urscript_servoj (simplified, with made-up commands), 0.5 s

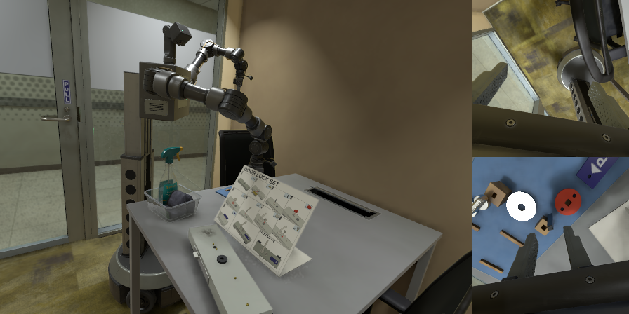R joints 83 22 -117 76 -59 0 -45, 567 -230 855, 0 0 -100, 19 -98 0, 36. L joints -15 138 18 106 -70 43 129, 426 468 1283, 0 0 -100, 0 -100 0, 110. Torso joints 830. Base. Camera 464 -1387 1313, 0 97 -26, 99 3 10
right: servoj([1.4513, 0.3869, -2.0461, 1.3321, -1.0354, 0.0065, -0.7875])
right: rq_move(173)
left: servoj([-0.2674, 2.4133, 0.3175, 1.8556, -1.2229, 0.7434, 2.2493])
left: rq_move(0)
set_torso([0.830])
set_base([0.000, 0.000, 0.0000])

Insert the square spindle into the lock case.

right: servoj([1.3853, 0.3514, -2.0836, 1.2376, -0.9656, 0.0096, -0.9150])
right: rq_move(205)
left: servoj([-0.2668, 2.4132, 0.3177, 1.8565, -1.2230, 0.7433, 2.2499])
set_base([0.000, 0.000, 0.0002])
